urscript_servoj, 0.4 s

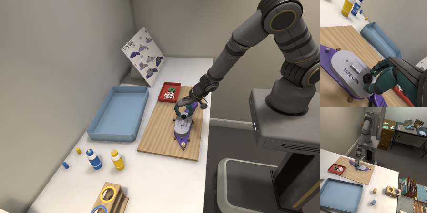R joints -31 33 -27 128 -21 -14 36, 472 30 63, -2 -2 -100, 100 -4 -2, 33, tips 13 16 105, 17 62 106, 3 62 105. Torso joints 576. Base. Camera 372 649 662, 25 -72 -65, -96 -25 -9
servoj([-0.5347, 0.5802, -0.4705, 2.2282, -0.3740, -0.2506, 0.6351])
rq_move(151)
set_thumb([0.013, 0.016, 0.105])
set_index([0.017, 0.062, 0.106])
set_middle([0.003, 0.062, 0.105])
set_torso([0.576])
set_base([0.000, 0.000, 0.0000])

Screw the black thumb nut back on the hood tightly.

servoj([-0.0342, 0.6370, -0.2171, 2.0060, -1.7019, -0.6734, 0.8741])
rq_move(150)
set_thumb([0.013, 0.017, 0.105])
set_index([0.017, 0.063, 0.106])
set_base([0.000, 0.000, -0.0001])
